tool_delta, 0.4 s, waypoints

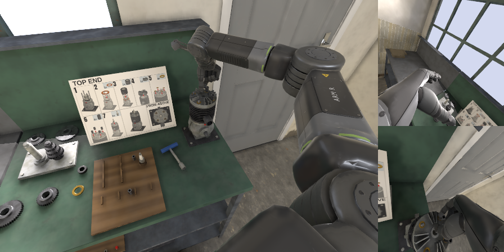R 62 416 638, -5 99 -11, 44 12 89, 8, tips 15 30 124, 16 64 126, 6 43 74, -10 41 66, -21 39 59. L -453 42 -33, 7 44 90, 100 3 -9, 96, tips 15 12 123, 21 -106 124, 4 -106 125, -13 -107 122, -28 -104 102. Base. Head -34 45. Camera 1473, 0 71 70, 100 0 0

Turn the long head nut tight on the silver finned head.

R488529501500500500499t500501500i500500500m500500500r500500500l500500500 L499500499500500500500 B501501502 E500500
